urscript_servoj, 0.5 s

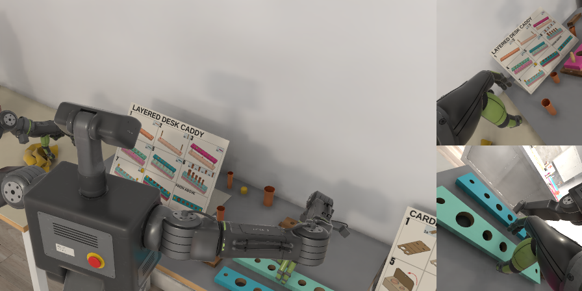R joints 72 65 -91 73 109 -108 -163, 351 -436 41, -3 17 -98, -98 21 7, 74, tips 15 2 124, 23 92 126, 6 91 126, -10 40 66, -21 40 59. L joints -20 73 27 103 111 -51 -39, 442 402 183, 26 -24 -94, -77 54 -35, 70, tips 15 -5 124, 24 -89 125, 6 -90 125, -10 -40 66, -21 -39 59. Torso joints 462. Base. Camera -853 -616 1300, 78 28 -57, 36 -93 4
servoj([1.2527, 1.1365, -1.5812, 1.2760, 1.9060, -1.8766, -2.8381]) # right
rq_move(58) # right
set_thumb([0.015, 0.002, 0.124]) # right
set_index([0.023, 0.092, 0.126]) # right
set_middle([0.006, 0.091, 0.126]) # right
set_ring([-0.010, 0.040, 0.066]) # right
set_little([-0.021, 0.040, 0.059]) # right
servoj([-0.3501, 1.2813, 0.4660, 1.8026, 1.9371, -0.8987, -0.6851]) # left
rq_move(70) # left
set_thumb([0.015, -0.005, 0.124]) # left
set_index([0.024, -0.089, 0.125]) # left
set_middle([0.006, -0.090, 0.125]) # left
set_ring([-0.010, -0.040, 0.066]) # left
set_little([-0.021, -0.039, 0.059]) # left
set_torso([0.462])
set_base([0.000, 0.000, 0.0000])

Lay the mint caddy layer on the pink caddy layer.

servoj([1.2081, 1.1109, -1.5855, 1.2368, 1.8938, -1.8374, -2.8654]) # right
rq_move(101) # right
set_thumb([0.015, 0.011, 0.124]) # right
set_index([0.023, 0.084, 0.126]) # right
set_middle([0.006, 0.082, 0.126]) # right
set_little([-0.021, 0.040, 0.058]) # right
servoj([-0.3507, 1.2808, 0.4670, 1.8030, 1.9368, -0.8992, -0.6850]) # left
rq_move(69) # left
set_thumb([0.015, -0.004, 0.124]) # left
set_index([0.024, -0.088, 0.125]) # left
set_ring([-0.010, -0.041, 0.066]) # left
set_little([-0.021, -0.040, 0.059]) # left
